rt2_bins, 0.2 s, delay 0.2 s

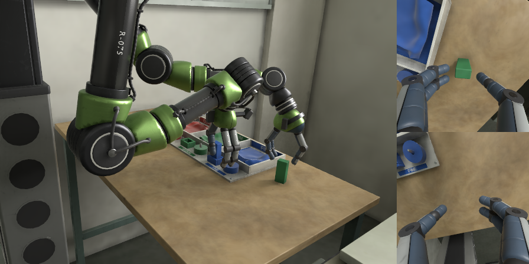R 340 -160 137, 0 0 -100, -17 -99 0, 60, tips 0 -39 145, 12 38 147, -12 38 146. L 578 -187 87, 0 0 -100, 33 -95 0, 50, tips 0 34 146, 12 -33 146, -12 -33 147. Base. Camera -202 -776 513, 56 75 -35, 81 -59 4

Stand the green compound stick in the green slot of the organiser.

0 128 128 128 128 128 128 133 128 128 128 128 128 128 128 128 128 129 128 127 128 128 128 154 128 128 128 128 128 128 128 128 128 128 128 128
